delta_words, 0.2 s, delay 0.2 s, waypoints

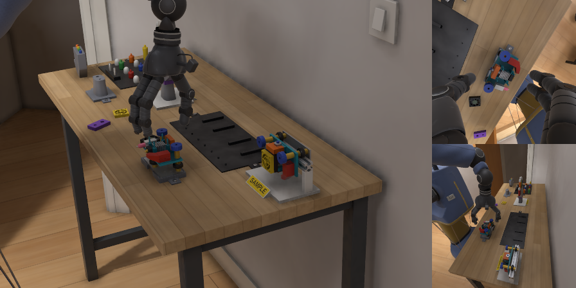R -152 640 1495, -12 98 -15, -64 -19 -74, 109, tips 0 -70 177, 15 62 178, -15 61 178. Base. Camera 759, -2 42 91, 100 5 0

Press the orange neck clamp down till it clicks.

R left 7 up 2 near 2 tipaway 1 cw 4 tipright 2 close 13t500508500i500495500m500495500 B500500500
